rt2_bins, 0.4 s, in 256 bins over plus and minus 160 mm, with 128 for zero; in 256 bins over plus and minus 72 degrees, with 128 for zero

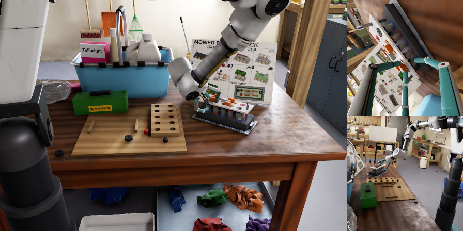R 433 -634 99, 45 -62 -65, 57 75 -33, 37, tips 0 -20 202, 33 19 199, -14 9 199. Base. Camera -524 -159 596, 84 -27 -47, -31 -95 0

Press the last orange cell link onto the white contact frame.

0 128 129 118 128 128 128 221 128 128 128 128 128 128 120 137 131 128 128 128
